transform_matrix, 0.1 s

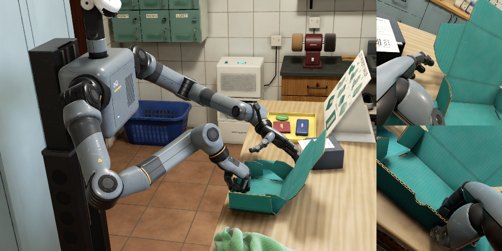R 527 -127 876, -9 0 -100, 99 6 -9, 0, tips 16 39 122, 24 53 123, 6 51 123, -14 42 57. L 634 58 909, -8 -88 -47, -98 -1 19, 96, tips 17 37 106, 32 -129 107, 6 -131 108, -21 -131 104. Base. Camera 748 -1454 1688, -24 89 -39, 97 24 -5
right matrix: -0.061 0.994 -0.091 0.527 0.998 0.062 0.002 -0.127 0.007 -0.090 -0.996 0.876; gripper: 0.000; thumb: 0.016 0.039 0.122; index: 0.024 0.053 0.123; middle: 0.006 0.051 0.123; ring: -0.014 0.042 0.057
left matrix: 0.170 -0.982 -0.075 0.634 -0.474 -0.015 -0.880 0.058 0.864 0.186 -0.469 0.909; gripper: 0.096; thumb: 0.017 0.037 0.106; index: 0.032 -0.129 0.107; middle: 0.006 -0.131 0.108; ring: -0.021 -0.131 0.104
base: 0.000 0.000 0.000

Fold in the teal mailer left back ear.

right matrix: -0.062 0.992 -0.107 0.526 0.998 0.062 0.000 -0.127 0.007 -0.107 -0.994 0.864; thumb: 0.021 0.069 0.107; index: 0.023 0.038 0.117; middle: 0.006 0.037 0.115; ring: -0.013 0.042 0.056
left matrix: 0.198 -0.977 -0.081 0.639 -0.487 -0.026 -0.873 0.036 0.851 0.212 -0.481 0.906; index: 0.032 -0.130 0.106; middle: 0.006 -0.131 0.107; ring: -0.020 -0.130 0.104
